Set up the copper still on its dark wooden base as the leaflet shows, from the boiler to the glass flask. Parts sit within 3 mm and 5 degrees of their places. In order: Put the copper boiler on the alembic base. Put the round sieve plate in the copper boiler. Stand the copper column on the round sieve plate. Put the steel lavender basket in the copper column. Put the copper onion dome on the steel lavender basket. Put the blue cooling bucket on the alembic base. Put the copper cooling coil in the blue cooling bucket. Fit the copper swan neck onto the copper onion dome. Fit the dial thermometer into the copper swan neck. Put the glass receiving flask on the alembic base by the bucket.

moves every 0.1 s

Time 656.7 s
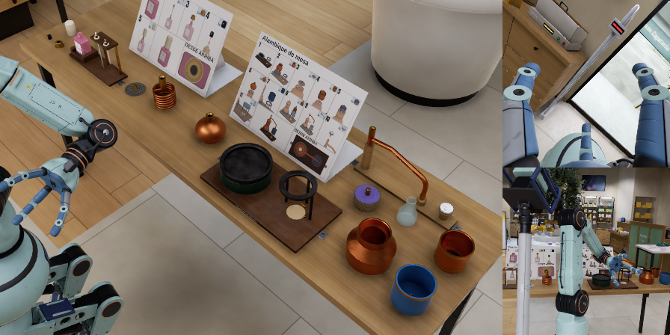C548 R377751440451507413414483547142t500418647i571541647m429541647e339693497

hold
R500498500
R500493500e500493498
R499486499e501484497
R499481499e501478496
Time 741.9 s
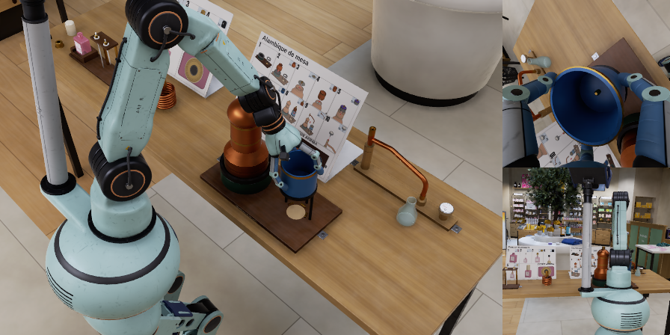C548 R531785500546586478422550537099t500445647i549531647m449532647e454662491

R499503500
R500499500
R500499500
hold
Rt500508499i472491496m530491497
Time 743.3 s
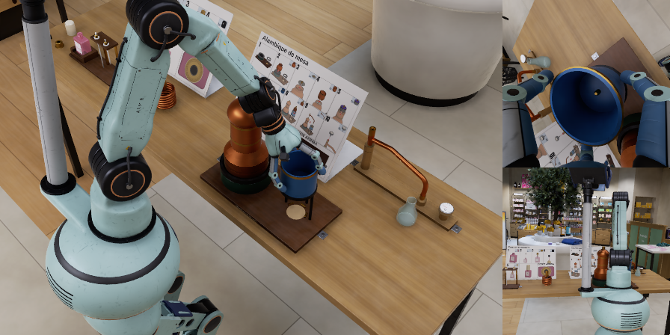C548 R531785500546586478422550537117t500435647i556534647m441536647e454662492

Ri505501500m497500500
hold
hold
R500497500
R500489500
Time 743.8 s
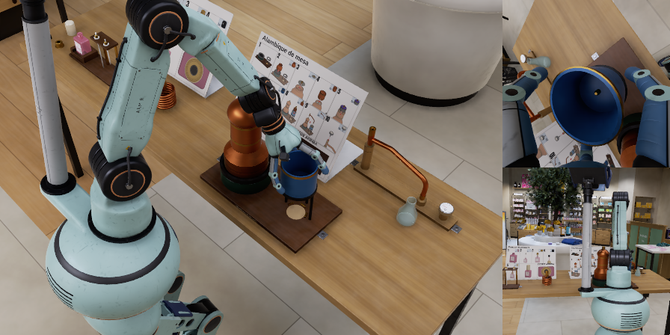C548 R531785500546586478422550537126t500429647i561536647m438536647e453662491

R500480500
R500473500
R500471500
R500474500
R500480500
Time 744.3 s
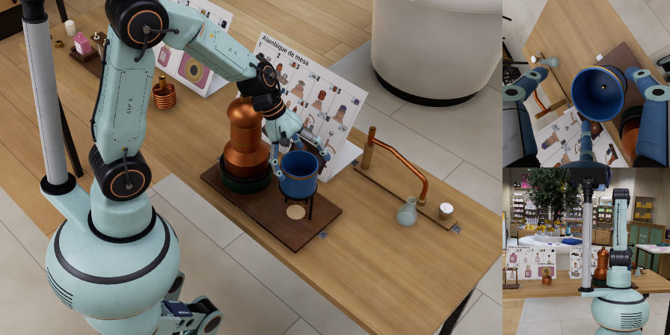C548 R531772500546586479422550537126t500429647i561536647m438536647e444658487

R500490500
hold
hold
R500492511501502501500t500509500i493496500m506496500
R498483523503503501500t500512500i490494500m509494500
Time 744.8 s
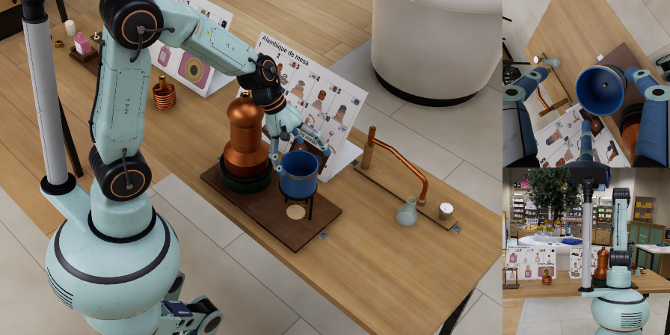C548 R531768502545587478422550538122t500431647i560535647m440535647e442658486

R497475535505504501500t500510500i490494500m509494500
R496470542506505501500t500506500i490494500m509495500
R495468548507506502500t500504500i490494500m510495500
R494470550508506503500t500504500i490494500m510495500
R491477552510506503500t500506500i490494500m510494500
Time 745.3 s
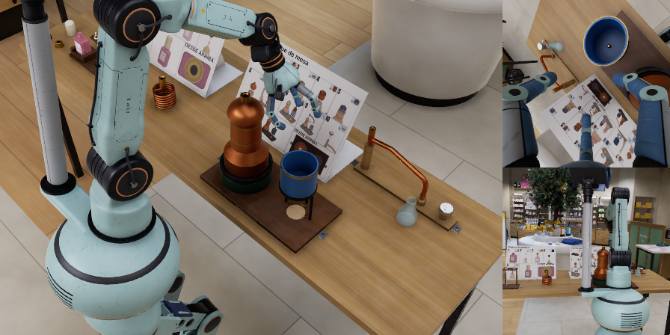C548 R529752525541590484425543551090t500444647i544525647m455526647e441658487

R487485553511506503500t500508500i490494500m510494500
R484495554511506504500t500508500i490494500m510494500
R481504554512506505500t500510500i489494500m511494500
R478514552513506505500t500512500i495497500m509494500
R476521549513505505500t500512500i495497500m505497500
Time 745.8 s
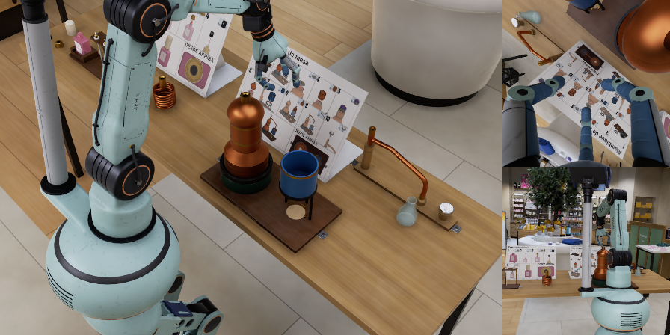C548 R519751554533594499430526567058t500458647i529517647m470517647e445660494

R475524546513505505500i499499500
R474526546512505505500t500504499i492495498m508496498
R470526544511505505500t500504500i499500500m502499500
R466526542510505505500t500506499i493496498m508496498
R463526537508505506500t500503500i502502500m498501500
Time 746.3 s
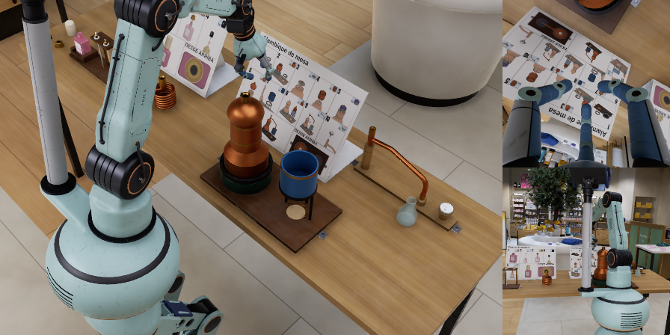C548 R503764579526596514436506576042t500469646i524514646m476514646e447664503

R458526533506505506500
R455524529504504506500i504502501m496502501
R451524526502504507500
R450522522500504507500
R449522519499503507500
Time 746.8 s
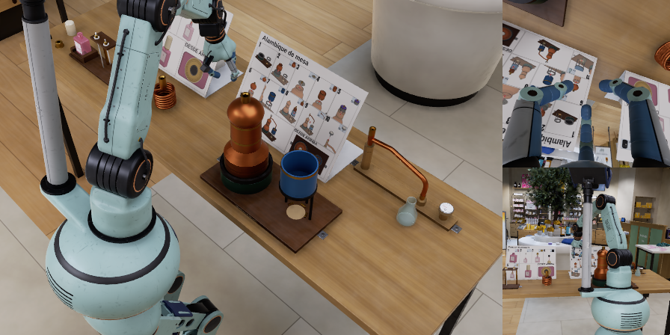C548 R478777594517597517443495582045t500470646i527515646m474515647e445668514

R448522518498503507500
R449521519498503507500
R449520520498503507500
R449521520498504507500
R451521524497504506500
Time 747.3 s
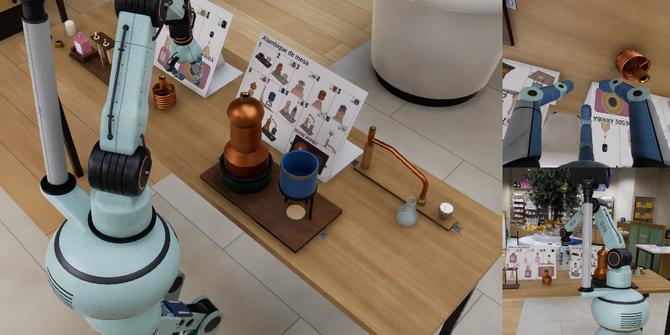C548 R450789605506599512449493586045t500470646i527515646m474515647e440675527

R453520529495504506500
R458519532494504505500
R464517532494504504500
R473513526495503502500
R482509519496502501500
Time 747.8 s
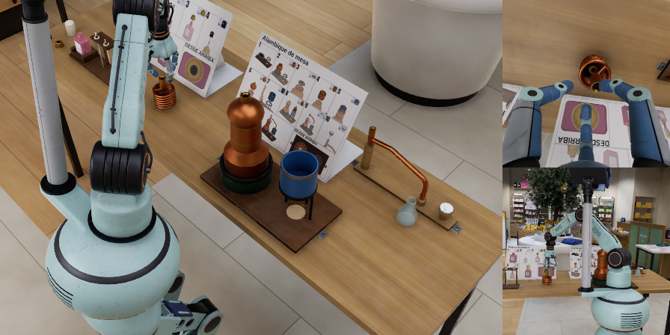C548 R428798620500600501456500590045t500470646i527515646m474515647e432691545

R492504510498501501500
R498501504
hold
hold
hold
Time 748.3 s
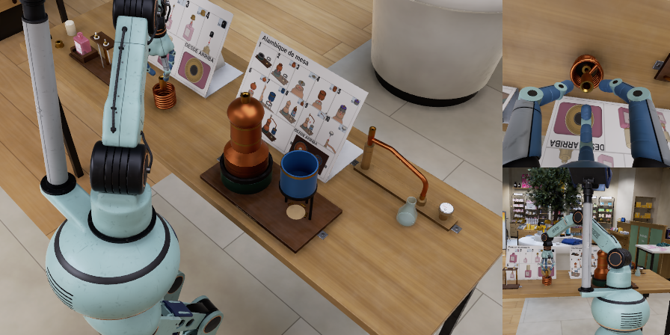C548 R426799623499600499457501590045t500470646i527515646m474515647e431694547

R498507498
R496514497500499500500
R497517499
R499517500
R500511500
